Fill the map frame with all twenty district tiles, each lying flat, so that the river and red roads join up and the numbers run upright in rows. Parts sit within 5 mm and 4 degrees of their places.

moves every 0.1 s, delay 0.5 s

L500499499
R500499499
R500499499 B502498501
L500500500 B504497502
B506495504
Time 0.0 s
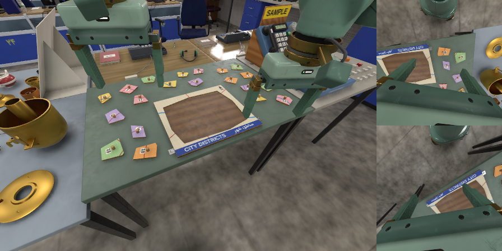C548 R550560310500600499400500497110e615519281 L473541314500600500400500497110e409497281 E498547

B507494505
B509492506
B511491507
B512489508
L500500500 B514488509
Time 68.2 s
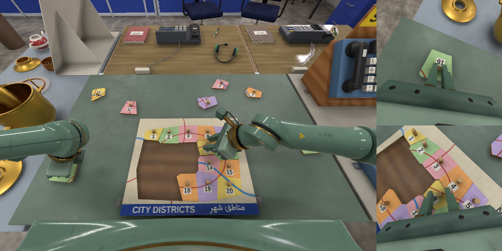C557 R518618305449582526546500589029e617569273 L399619285443581490483500599011e369550258 E500557

R562500501495510493500 L546498486500470501500
R564500500495511493500 L549499487500469500500
R564500499495511493500 L551500488500469499500
R564501499494511493500 L553500490500468499500e520507522
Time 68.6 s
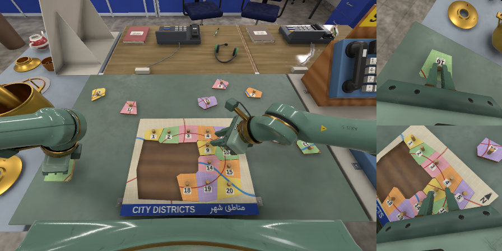C557 R529610305455585527552500586029e625560268 L406611283446582480466500594011e373545267 E500557

R564501498494511493500 L554500492500468499500e519510518
R563500497494511493500 L554500493500468499500
R564499497494512494500 L555500494500468499500
R562500496493511495500 L553501497500471499500
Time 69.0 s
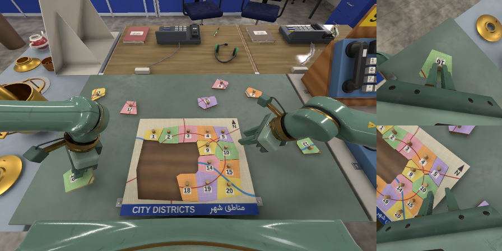C557 R554610305467590527564501577029e635550251 L425610277457581460431499572011e383544281 E500557

R558501496493510495500 L549501499500474499500
R550505496494509495500 L541505500501477499500
R541510496495508496500 L532510500501482499500
R531513497497506497500 L522513501501487499500
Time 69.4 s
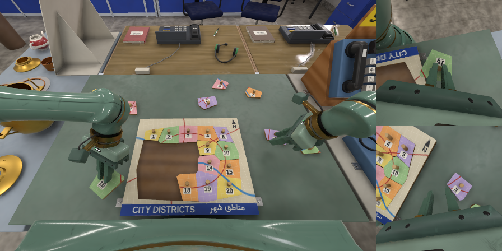C557 R581610304479595523575501566029e639540237 L447610274479581446406499534011e391547288 E500557

R522512498498504498500 L514513501500492499500
R512509498 L507510500
R504506499499501499500 L502507500
R501503500
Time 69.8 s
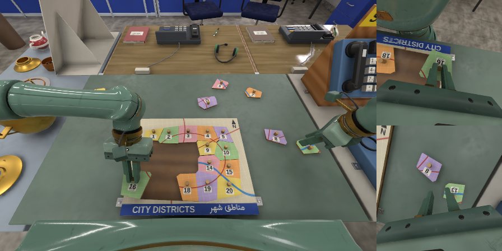C557 R603612303488598517584501554029e640536231 L466611273499582442400498500011e397551292 E500557

R500502500 L500502500
hold
L500500499
hold
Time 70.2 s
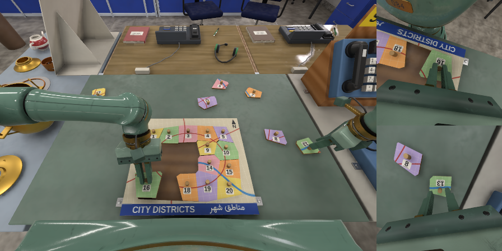C557 R611616302490598514587501550029e640536230 L471616273505581442400499490011e398554292 E500557

hold
R500501499 L500499499
R500503499501499500500 L501500499501500500500
R500506499 L501503499e499506498
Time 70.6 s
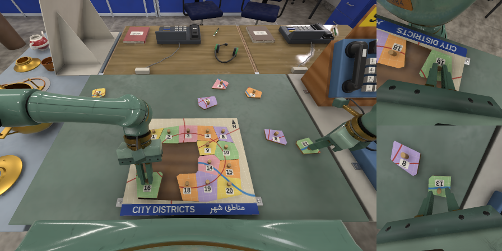C557 R611617302491599514587501550029e640537231 L471617273505582442400499491011e398555292 E500557

R499507499 L500507498
R499508500 L498507498
R500507500 L498505497
R500505500 L498502498
R500503499500500500471 L499501498500500499518
R500501499
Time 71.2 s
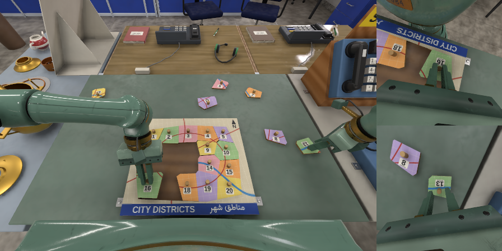C557 R611619302491599515586501550029e640537231 L471617273505582443400499491011e398556292 E500557

hold
L500500500
R500498500 L500498500
R500489500 L500490500
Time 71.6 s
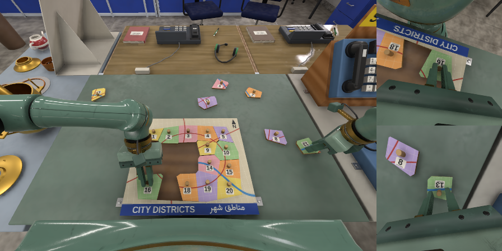C557 R611622302491599515586500550026e640538232 L470620272505582443400499491016e397558291 E500557

R498480500500499500500 L501480501
R489475499500493500500 L505476505500497501500
R478478498500486500500 L510479511500493501500
R463483496500475500500 L518488521500488500500
R449489495500466500500 L524496529500484500500
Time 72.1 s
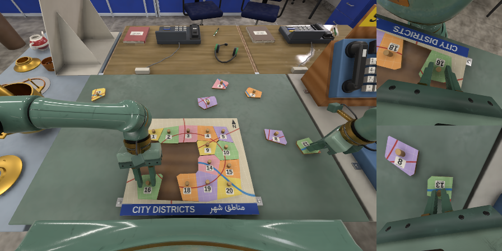C557 R611622302491599514586501550010e640538232 L470620272506582443400500490029e397558291 E500557

R440495493500460500500 L529500535500480500500
R436499492500456501500e494519536 L532500539500478500500
R435500490499455501500 L532500541500477500500
R435499491500454500500 L532500543501477500500
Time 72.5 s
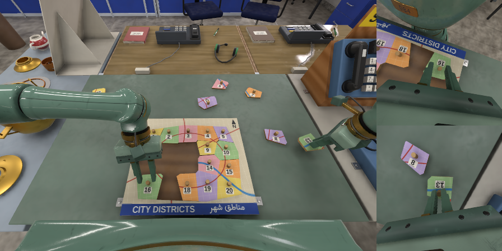C557 R605612301489599513578500562010e640537232 L473610276509582444401500484029e399551293 E500557

R436500490500455500500 L531500544501477499500
R439500490500455501500 L530500544501477499500
R439499489499454501500 L530501546501477500500
R441499490500454500500 L530500547501477500500
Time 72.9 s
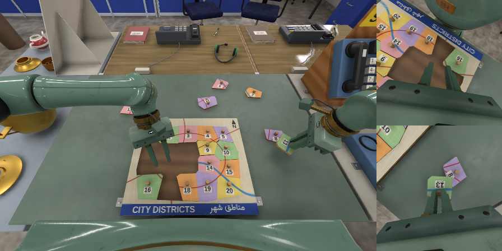C557 R583611299484598506538500593010e639542241 L484610288522582447408499460029e403552296 E500557

R442499491500454500500 L529500547501477499500
R442500492500454501500 L528500548501477499500
R443499493500455501500 L527500548501477500500
R445499494500455501500 L526499548501477500500
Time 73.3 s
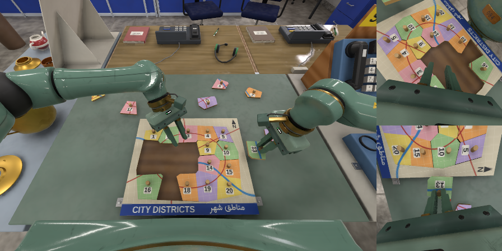C557 R557610295483598495472500596010e630551263 L497610306538582457426499433029e411552300 E500557

R448499496500457501500 L524500548502477500500
R453500497500462501500 L522501546502478500500
R462504498500469501500 L519504541502481500500
R470510499500475501500 L516509534501484500500
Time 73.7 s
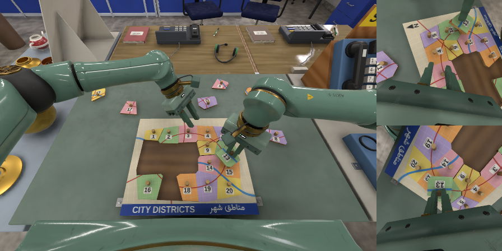C557 R530610291491598485414500551010e603554292 L511610328551582472454498411029e424552304 E500557

R480513499500483501500 L511512525501488500500
R488512499500490500500 L508513518501491500500
R494509499501495500500 L504510510
R498506499 L502507504501498500500
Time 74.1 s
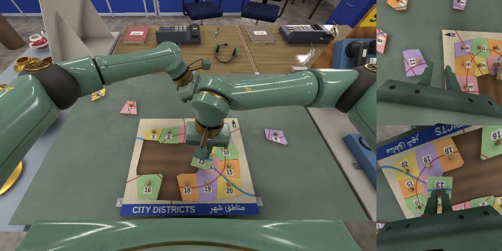C557 R512611290500598482400500500010e584551302 L520610345556582487481498402029e434552305 E500557

R500503500 L501503501
hold
hold
hold
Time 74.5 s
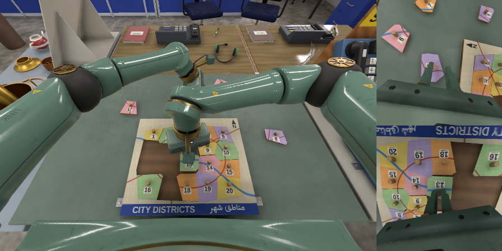C557 R502616289505598482404500472010e570551305 L525615356557582498499498400029e446555305 E500557

R501500499 L500502500
R501501499499500500500 L501504499501500499500
R501504500 L501505499
R501506500 L500506500
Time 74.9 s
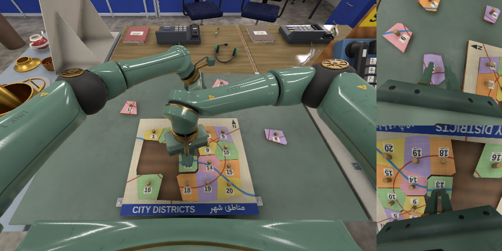C557 R502617290505598483404500471010e570551305 L525617357557582499500498400029e446556305 E500557

R501506498 L500507500
R502505497 L500508499
R501503497 L500506499
R500502499500500500518 L500503500500499500471
